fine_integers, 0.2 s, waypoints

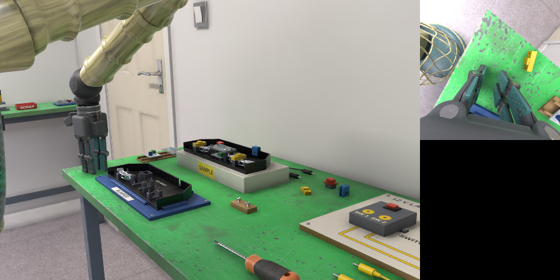R 455 307 20, 0 0 -100, 95 30 0, 27. Camera 107 -867 350, 52 83 -22, 84 -54 -4
45494,30719,2028,-18596,-25303,-59,2698

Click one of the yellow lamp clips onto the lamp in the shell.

45510,30717,2411,-18594,-25304,-66,2700
